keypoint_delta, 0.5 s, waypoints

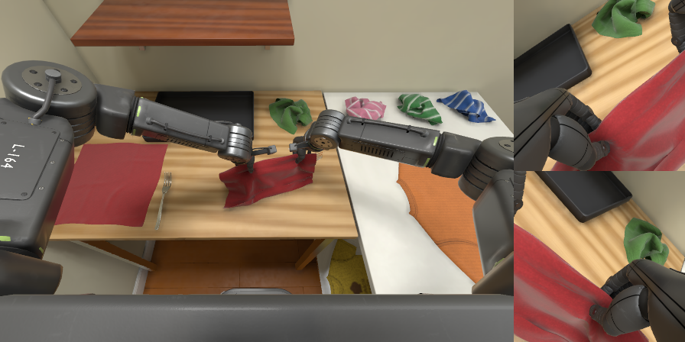R 128 562 394, -2 97 -24, -20 23 95, 0, tips 14 42 101, 16 51 105, 4 48 104, -11 45 103, -24 47 92. L -16 560 365, 18 96 -21, 13 -24 -96, 2, tips 10 -35 102, 16 -48 104, 3 -51 105, -11 -51 103, -23 -47 92. Base. Head 0 57. Camera 1502, 0 84 54, 100 0 0

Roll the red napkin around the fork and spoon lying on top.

R476480531497487469499493467t502518490i500483493m500496498r500500500l500500500 L470480542499489471501491461t506478489i500513495m501509496r501504498l500500500 B500500500
